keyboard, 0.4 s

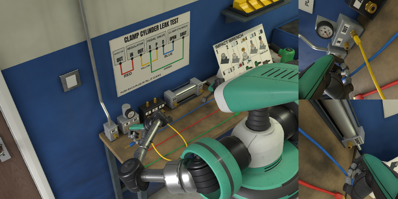R 320 1096 1368, 42 88 21, -43 -1 90, 0, tips 18 38 107, 19 53 109, 7 45 62, -10 42 56, -22 42 51. L -136 1098 1046, -35 88 -32, 69 1 -73, 0, tips 18 -39 107, 20 -53 108, 6 -45 62, -10 -43 56, -22 -42 51. Base. Camera 1139, -4 62 78, 100 6 0

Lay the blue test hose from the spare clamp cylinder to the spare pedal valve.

R> d54 r2 s72 q7 thumb 1 8 -6 index 2 -6 -6 ring 0 1 0 L> d49 r2 s71 e5 thumb 1 -7 -6 index 2 7 -6
